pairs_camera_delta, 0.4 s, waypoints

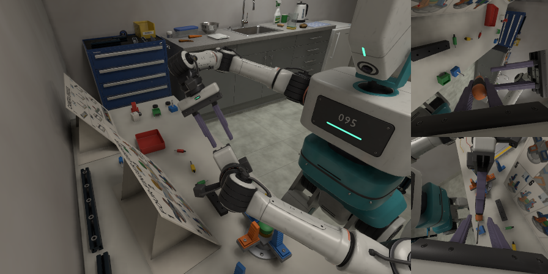R 51 8 721, 48 85 22, -88 43 22, 46. L 75 57 704, 5 -21 98, -47 -87 -16, 31. Base. Camera 636, -2 -82 -57

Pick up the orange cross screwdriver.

R: position x=+1 y=+22 z=-6 rotation rx=+18.8 ry=+32.9 rz=+8.6 | L: position x=+3 y=-48 z=-44 rotation rx=-5.2 ry=-0.5 rz=+3.7 grip=-31 | base forward=+0 left=+0 turn_left=+0.0
